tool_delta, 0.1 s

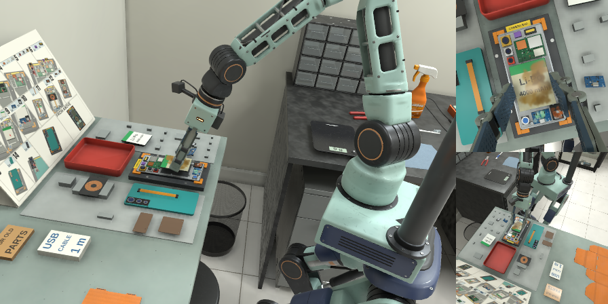R -62 565 820, -34 94 4, 12 0 99, 57. Base. Camera 1444, 6 55 83, 99 -11 0

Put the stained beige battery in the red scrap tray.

R504500499500500500494 B500500500
